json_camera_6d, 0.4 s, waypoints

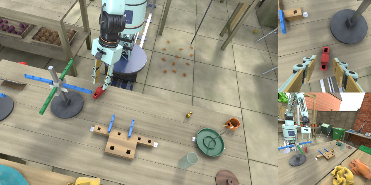R -209 -55 953, -28 72 64, -83 -52 21, 52. Base. Camera 1679, 12 -54 -83
{"arm": {"position": [-0.209, -0.055, 0.953], "rotation": [-0.483, 0.466, -0.741, -0.828, -0.517, 0.215], "gripper": 0.052}, "base": [0.000, 0.000, 0.000]}

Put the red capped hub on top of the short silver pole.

{"arm": {"position": [-0.226, -0.017, 0.987], "rotation": [-0.483, 0.466, -0.742, -0.829, -0.516, 0.216], "gripper": 0.052}, "base": [0.000, 0.000, 0.000]}
